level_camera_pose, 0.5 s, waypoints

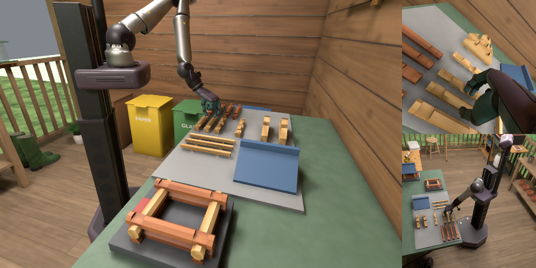R 54 366 942, 5 100 -2, 95 -5 -31, 31, tips 15 24 124, 24 70 126, 6 69 125, -10 41 66, -21 40 59. Base. Camera 438, 1 45 89, 100 -2 0
R513591486505600498595495469031t500500500i500500500m500500500r500500500l500500500 B500500500

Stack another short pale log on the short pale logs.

R514601485505600498595495469031i500499500
